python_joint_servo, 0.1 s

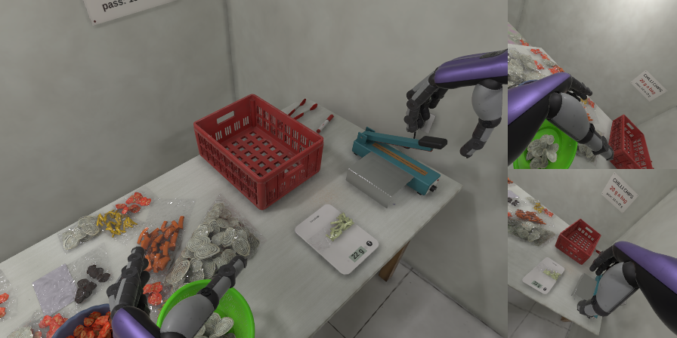R joints 52 59 -11 133 68 -110 45, 599 -463 404, 0 1 -100, 100 1 0, 105, tips 26 17 218, 37 148 219, 7 148 219, -22 149 213, -48 152 191. L joints 23 22 -20 142 5 -79 110, 730 178 371, 62 -73 -29, -74 -66 11, 168, tips 26 19 216, 37 -182 218, 7 -183 219, -22 -184 213, -49 -181 180. Torso joints 398. Camera 385 263 937, 56 -42 -71, -64 -77 -4
right.servo_j([0.915, 1.033, -0.197, 2.326, 1.191, -1.921, 0.786])
right.gripper.move(0.105)
right.move_thumb(0.026, 0.017, 0.218)
right.move_index(0.037, 0.148, 0.219)
right.move_middle(0.007, 0.148, 0.219)
right.move_ring(-0.022, 0.149, 0.213)
right.move_little(-0.048, 0.152, 0.191)
left.servo_j([0.394, 0.378, -0.351, 2.476, 0.086, -1.382, 1.914])
left.gripper.move(0.168)
left.move_thumb(0.026, 0.019, 0.216)
left.move_index(0.037, -0.182, 0.218)
left.move_middle(0.007, -0.183, 0.219)
left.move_ring(-0.022, -0.184, 0.213)
left.move_little(-0.049, -0.181, 0.180)
torso.move(0.398)

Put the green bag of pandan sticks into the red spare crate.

right.servo_j([0.882, 1.024, -0.194, 2.322, 1.169, -1.880, 0.779])
right.move_thumb(0.026, 0.016, 0.218)
right.move_ring(-0.022, 0.148, 0.213)
left.move_thumb(0.026, 0.018, 0.216)
